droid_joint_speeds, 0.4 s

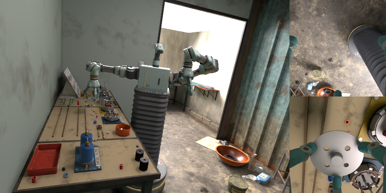R joints 70 92 -65 123 -124 114 76, 315 -460 143, 0 1 -100, -14 99 1, 79, tips 0 -48 146, 42 23 147, -42 22 146. L joints 123 37 -100 89 -108 125 -82, 496 215 343, 0 0 -100, 0 -100 0, 142, tips 0 82 147, 71 -41 147, -71 -41 147. Torso joints 391. Base. Camera 1654 51 550, -97 -7 -24, -10 99 13

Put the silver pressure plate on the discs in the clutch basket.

[0.34, -0.63, -0.12, 0.18, -0.15, 0.37, 0.86, 0.55, 0.000, 0.000, 0.000, 0.000, 0.000, 0.000, 0.000, 0.000, 0.000, 0.01, -0.01, 0.00, -0.01, 0.00, 0.01, -0.01, 0.00, 0.000, 0.000, 0.000, 0.000, 0.000, 0.000, 0.000, 0.000, 0.000, -0.005, 0.000, 0.000, 0.000]
